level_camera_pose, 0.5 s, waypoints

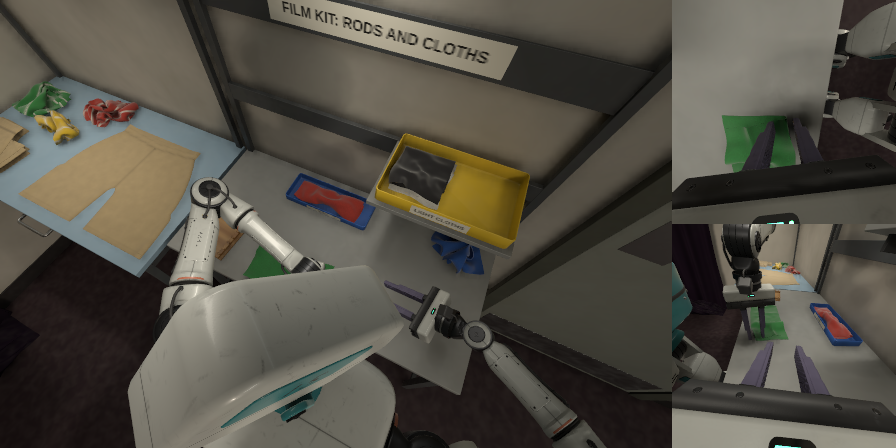R 128 837 254, -73 43 53, 59 1 81, 40. L -72 957 279, 2 100 7, -23 7 -97, 34. Base. Camera 973, -1 87 49, 100 1 0
R532709313427543553559501581040 L482739320502600507477507403034 B500500500

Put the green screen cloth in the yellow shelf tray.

R532709314 L482740320502600507477507403030
